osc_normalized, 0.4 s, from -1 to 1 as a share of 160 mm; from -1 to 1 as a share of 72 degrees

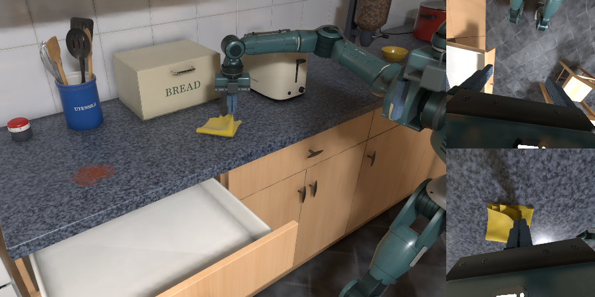R 307 -659 966, 0 -1 -100, -84 54 -1, 2. L 351 -31 1201, 0 0 -100, 0 100 0, 110. Camera 949 217 1503, -48 -69 -54, -82 57 -1

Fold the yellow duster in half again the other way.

[0.167, 0.043, 0.074, -0.008, -0.003, 0.208, 1.00, 0.000, 0.000, 0.000, 0.000, 0.000, 0.000, -1.00]
